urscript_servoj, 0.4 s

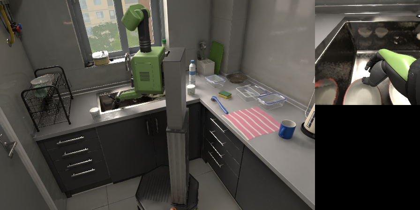R joints 14 20 57 -41 89, 558 -390 732, 44 30 -85, 24 -95 -21, 23, tips 15 28 124, 21 66 125, 4 66 125, -12 66 122. Torso joints 777. Base. Camera -278 1068 1710, 23 -83 -51, -97 -21 -8
servoj([0.2507, 0.3553, 0.9966, -0.7131, 1.5587])
rq_move(194)
set_thumb([0.015, 0.028, 0.124])
set_index([0.021, 0.066, 0.125])
set_middle([0.004, 0.066, 0.125])
set_ring([-0.012, 0.066, 0.122])
set_torso([0.777])
set_base([0.000, 0.000, 0.0000])

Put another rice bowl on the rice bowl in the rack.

servoj([0.2855, 0.3354, 0.8526, -0.5896, 1.5097])
set_ring([-0.012, 0.066, 0.121])
set_base([0.000, 0.000, 0.0004])
